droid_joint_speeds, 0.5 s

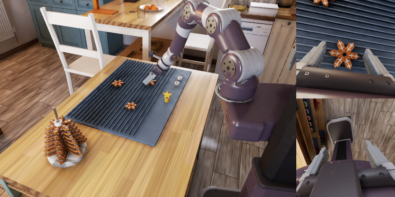R joints -21 -11 11 138 0 42 21, 257 -111 274, 0 0 -100, 0 -100 0, 94. L joints 31 52 25 80 -104 26 -37, 460 544 48, 16 60 -79, 97 -25 1, 93. Torso joints 738. Base. Camera -619 405 693, 80 11 -59, 14 -99 1

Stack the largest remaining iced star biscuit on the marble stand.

[0.00, 0.00, 0.00, 0.00, 0.00, 0.00, 0.00, 0.00, 0.00, 0.06, 0.00, -0.05, 0.00, 0.00, 0.01, 0.01, 0.000, 0.000, 0.000, 0.000]
